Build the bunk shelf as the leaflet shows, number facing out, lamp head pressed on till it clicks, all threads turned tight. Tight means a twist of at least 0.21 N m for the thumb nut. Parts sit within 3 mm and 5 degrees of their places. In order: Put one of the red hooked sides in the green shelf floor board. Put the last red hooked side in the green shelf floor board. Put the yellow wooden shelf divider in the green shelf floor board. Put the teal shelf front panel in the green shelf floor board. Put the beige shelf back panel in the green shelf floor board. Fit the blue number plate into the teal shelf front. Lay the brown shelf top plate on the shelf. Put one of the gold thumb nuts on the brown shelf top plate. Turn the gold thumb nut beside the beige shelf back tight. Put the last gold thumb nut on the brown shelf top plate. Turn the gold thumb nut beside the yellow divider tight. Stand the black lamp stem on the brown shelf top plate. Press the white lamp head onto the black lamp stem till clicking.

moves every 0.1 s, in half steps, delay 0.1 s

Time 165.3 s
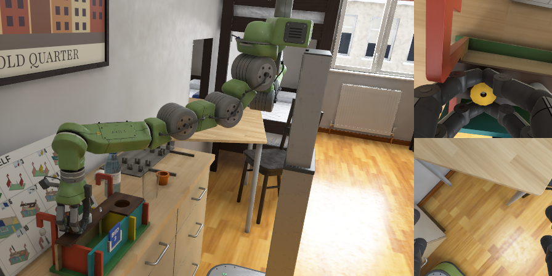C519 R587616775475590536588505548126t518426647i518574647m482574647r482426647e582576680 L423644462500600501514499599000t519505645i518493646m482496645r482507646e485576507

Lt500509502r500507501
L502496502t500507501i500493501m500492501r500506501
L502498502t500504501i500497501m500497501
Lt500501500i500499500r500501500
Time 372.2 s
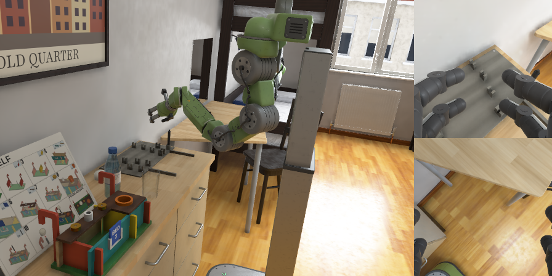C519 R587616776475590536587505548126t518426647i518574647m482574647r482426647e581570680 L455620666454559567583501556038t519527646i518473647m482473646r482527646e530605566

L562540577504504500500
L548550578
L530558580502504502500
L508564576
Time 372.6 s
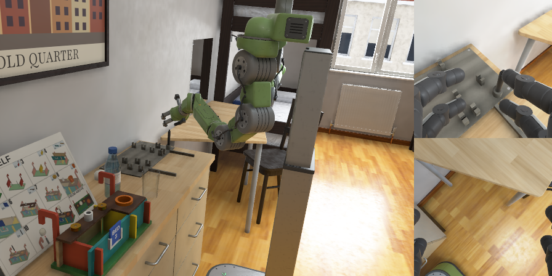C519 R587616776475590536587505548126t518426647i518574647m482574647r482426647e581570680 L467630683456558569584500554038t519527646i518473647m482473646r482527646e530606574

L491566568
L482554549
L482538531
L487518511
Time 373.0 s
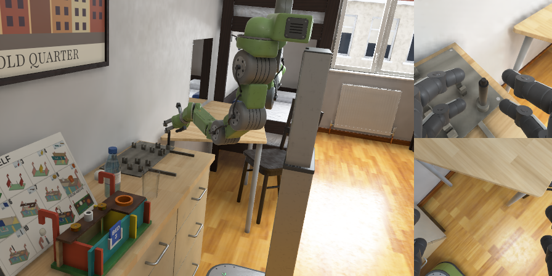C519 R587617776475590536587505548126t518426647i518574647m482574647r482426647e581570680 L466642696456557569585501553038t519527646i518473647m482473646r482527646e527604582

L496504500
L500498496
hold
hold
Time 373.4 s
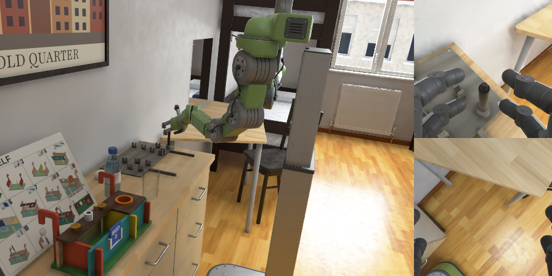C519 R587616776475590536587505548126t518426647i518574647m482574647r482426647e581570680 L465644698456557569585500553038t519527646i518473647m482473646r482527646e526604584

hold
hold
L500498496
hold
hold
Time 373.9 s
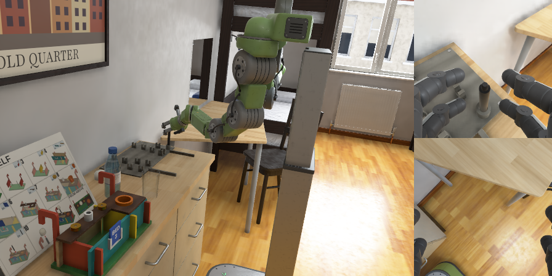C519 R587617776475590536587505548126t518426647i518574647m482574647r482426647e581570680 L464644698456557569585500553038t519527646i518473647m482473646r482527646e526604584

hold
L496510508
L491522518
L491526520500500498500
L493524518
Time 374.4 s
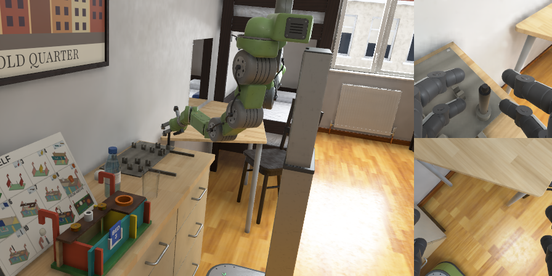C519 R587616776475590536587505548126t518426647i518574647m482574647r482426647e581570680 L463647700456557569585500553038t519527646i518473647m482473646r482527646e524603588

L496512510
hold
hold
L502498496
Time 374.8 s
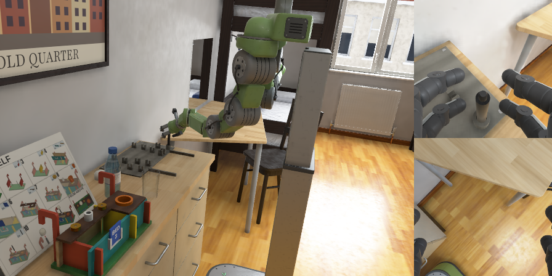C519 R587617776475590536587505548126t518426647i518574647m482574647r482426647e581570680 L462650702457558569585500553038t519527646i518473647m482473646r482527646e523602590

hold
hold
L502498498
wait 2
Lt500498500i500503500m500502500r500497500
Lt500496500i500505500m500504500r500495500
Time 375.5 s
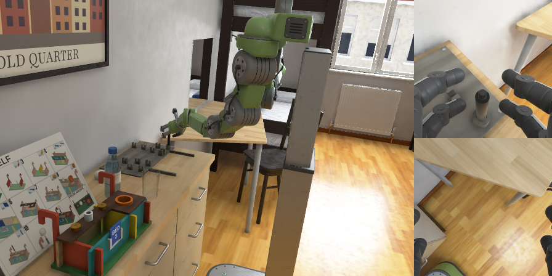C519 R587616776475590536587505548126t518426647i518574647m482574647r482426647e581570680 L462650702457558569585500553038t519527646i518473647m482474646r482527646e523602590

Lt500496500i500505500
Lt500496500i500505500m500504500r500495500
Lt500496500i500505500m500504500r500495500
Lt500496500i500505500m500504500r500495500
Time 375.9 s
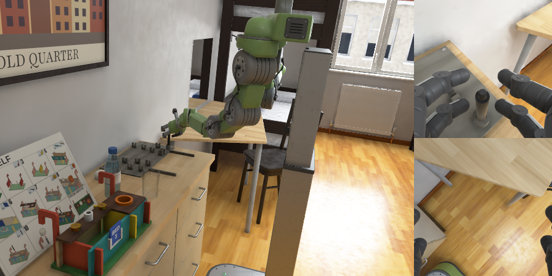C519 R587617776475590536587505548126t518426647i518574647m482574647r482426647e581570680 L462650702457558569585500553025t519521646i518480647m482479646r482520647e523602590

Lt500496500i500505500m500504500r500495500
Lt500496500i500505500m500504500r500495500
Lt500496500i500505500m500504500r500495500
Lt500496500i500505500m500504500r500495500
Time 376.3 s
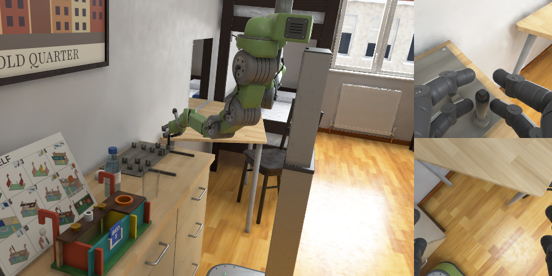C519 R587616776475590536587505548126t518426647i518574647m482574647r482426647e581570680 L462650702457557569585500553014t519516646i518485647m482483646r482514647e523602590

Lt500496500i500505500m500504500r500495500
Lt500496500i500506500m500504500r500495500
Lt500496500i500506500m500499500r500500499
Lt500496501i500506500m500499500
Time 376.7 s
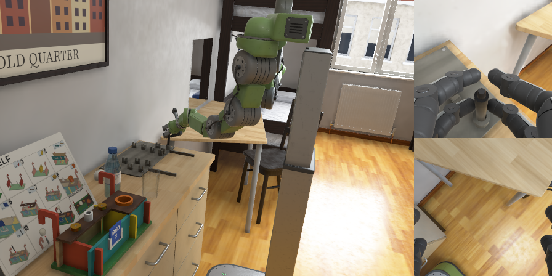C519 R587616776475590536587505548126t518426647i518574647m482574647r482426647e581570680 L462650702457557569585500553003t519511646i518492647m482484647r482512647e523602590

Lt500496500r500500499
Lt500495500
Lt500496498i500507497m500508498r500494498
Lt500483491i500526485m500526488r500476488
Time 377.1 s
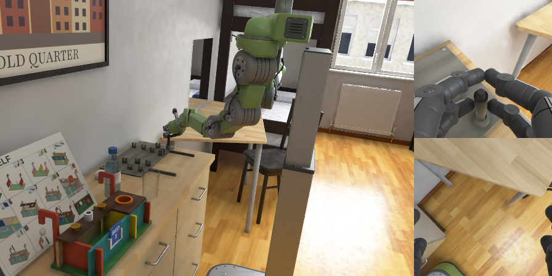C519 R587616776475590536587505548126t518426647i518574647m482574647r482426647e581570680 L462650702457558569585500553000t519507647i518494647m482484647r482512646e523602590

Lt500489494i500519489m500519492r500483492
Lt500496498i500508496m500507497r500494498
Lt500499499i500504498m500503499r500497499
L500494496t500499499i500503498
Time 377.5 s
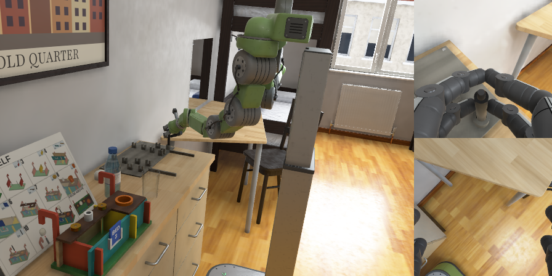C519 R587616776475590536587505548126t518426647i518574647m482574647r482426647e581570680 L462650702457558569585500553000t519508646i518496647m482486646r482511646e523602590

L500474496
L496452490
L476446465502496500500t500498499
L453456436500490500500
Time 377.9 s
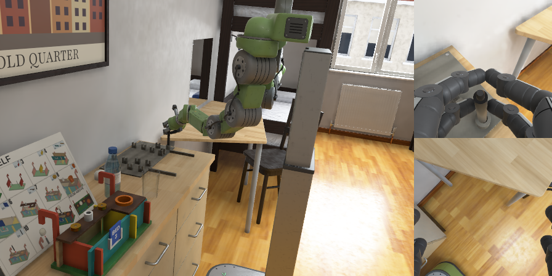C519 R587617776475590536587505548126t518426647i518574647m482574647r482426647e581570680 L461644701456557569585500553000t519508646i518495646m482485647r482512646e523602589

L438460421500486500500
L434458417500486500500
L434458415500486500500
L436460415500486502500
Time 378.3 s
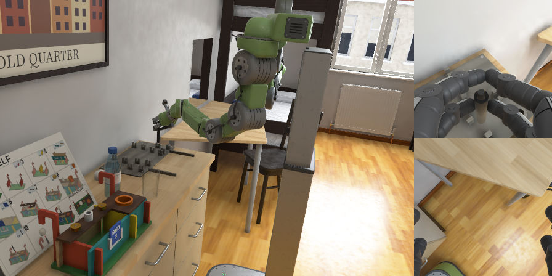C519 R587616776475590536587505548126t518426647i518574647m482574647r482426647e581570680 L448635684450557565579499561000t519508646i518495646m482485647r482512646e523603580

L436460417500486502500
L436460415500486500500
Re500498502 L438460413500486500500e491504476
L440462409500486500500
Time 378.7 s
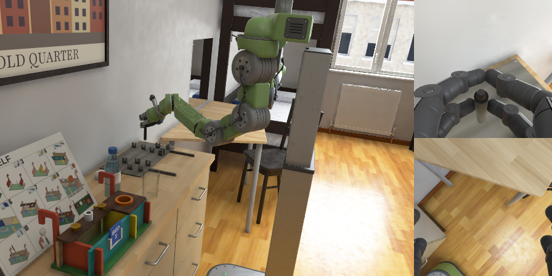C519 R587617776475590536587505548126t518426647i518574647m482574647r482426647e581570680 L434627666444557560573499568000t519508646i518495646m482485647r482512646e521603573

L444466407500486500500
L449468403500486500500
L453468402500486500500
L457468400500486500500
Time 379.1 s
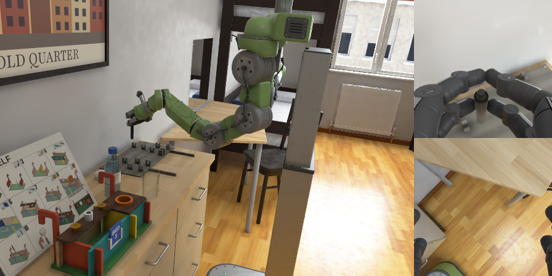C519 R587616776475590536587505548126t518426647i518574647m482574647r482426647e581570680 L422620646439557554566499575000t519508646i518495646m482485647r482512646e520603567

L461472398498486502500
L463474396498486502500
L465476394500484500500
L469478392500484500500
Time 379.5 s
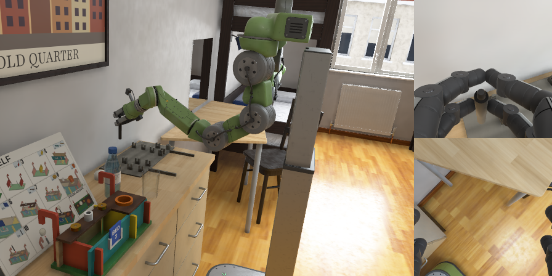C519 R587616776475590536587505548126t518426647i518574647m482574647r482426647e581570680 L413614624433557548558500581000t519508646i518495646m482485647r482512646e520603562

L473480391500486500500
L477482389500486500500
L479484389500486500500
L483486387500486500500
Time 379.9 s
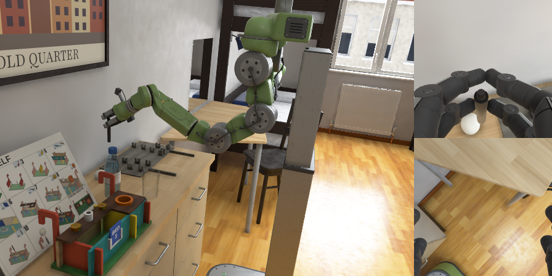C519 R587616776475590536587505548126t518426647i518574647m482574647r482426647e581570680 L407610601429557541549499587000t519508646i518495646m482485647r482512646e521602556

L487486387500486500500
L489490387498486500500
L494490386498486500500
L498492386500486500500e505504480
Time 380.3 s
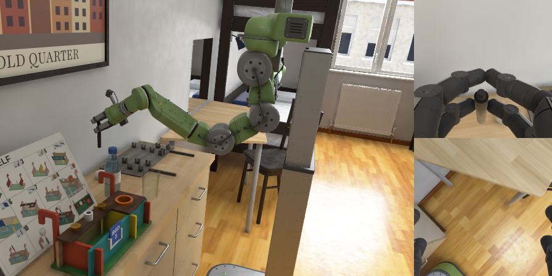C519 R587617776475590536587505548126t518426647i518574647m482574647r482426647e581570680 L404607574425557533540499592000t519508646i518495646m482485647r482512646e522602550

L502496386500486500500e507506480
L506498386500486500500e507504480
L510500386500484500500e509500482
L514502387500484500500e509502482
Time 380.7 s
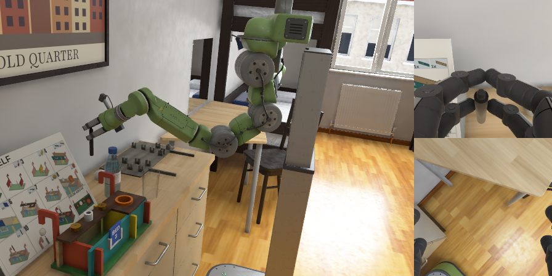C519 R587616776475590536587505548126t518426647i518574647m482574647r482426647e581570680 L405607550422557525530499595000t519508646i518495646m482485647r482512646e523602546

L518504387498486500500e509502482
L523508389498486500500e509502482
L527510391500486500500e513504485
L531514391500486500500e513504485
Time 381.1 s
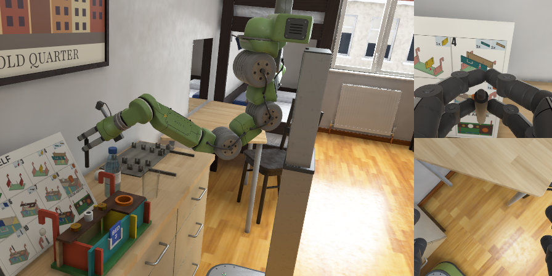C519 R587616776475590536587505548126t518426647i518574647m482574647r482426647e581570680 L409609526420557517520499598000t519508646i518495646m482485647r482512646e525603542

L535516392500486500500e513504485
Re500498500 L537516392500486500500e509506484
L539516394500486500500
L537516394498486500500
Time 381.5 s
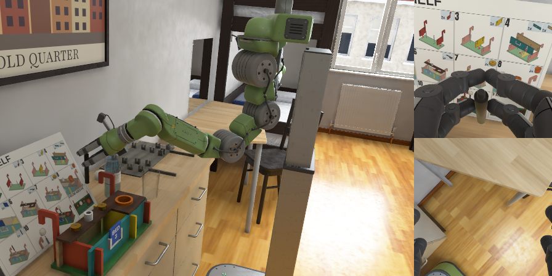C519 R587616776475590536587505548126t518426647i518574647m482574647r482426647e581570680 L416612506418557510512499599000t519508646i518495646m482485647r482512646e527604539

L537518396498486498500
L535516404500486500500
L528518427500488500500
L518518453
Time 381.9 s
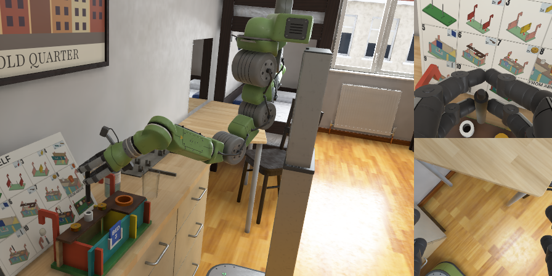C519 R587616776475590536587505548126t518426647i518574647m482574647r482426647e581570680 L424616483418557502502499600000t519508646i518495646m482485647r482512646e527604534

L509510476
hold
L500500500500498500500
hold
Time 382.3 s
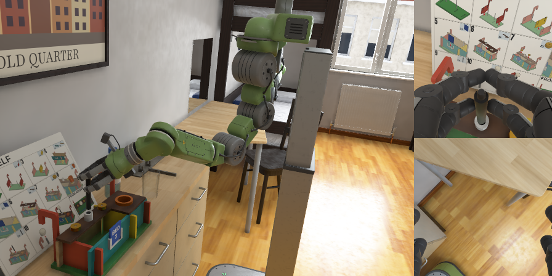C519 R587616776475590536587505548126t518426647i518574647m482574647r482426647e581570680 L425617480418557501500499600000t519508646i518495646m482485647r482512646e527604533

hold
hold
hold
hold
L500500500
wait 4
L500506498
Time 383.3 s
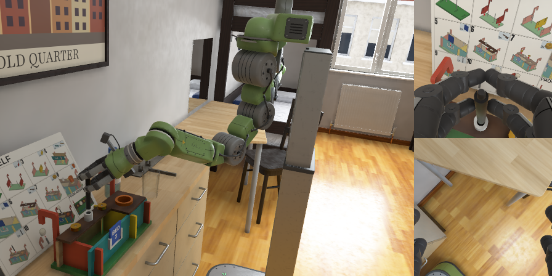C519 R587616776475590536587505548126t518426647i518574647m482574647r482426647e581570680 L425617480418557500500499600000t519508646i518495646m482485647r482512646e527604533

L500510498
L500510500
L502508500
L502510498
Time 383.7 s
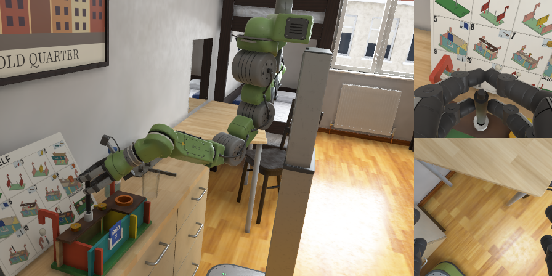C519 R587616776475590536587505548126t518426647i518574647m482574647r482426647e581570680 L425620480418557500500499600000t519508646i518495646m482485647r482512646e527604534

L502510498
L500510498
L500510500
L500510500
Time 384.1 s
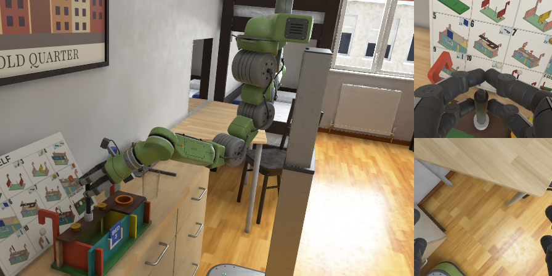C519 R587616776475590536587505548126t518426647i518574647m482574647r482426647e581570680 L425622480418557500500499600000t519508646i518495646m482485647r482512646e528605534

L502510500
L502510498
L502510498
L500510498
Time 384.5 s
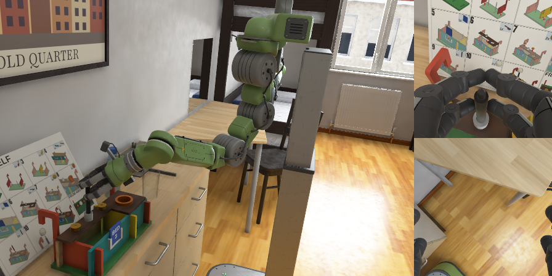C519 R587616776475590536587505548126t518426647i518574647m482574647r482426647e581570680 L425624480418557500500499600000t519508646i518495646m482485647r482512646e528606534

L500510500
L500510500
L502508500
hold
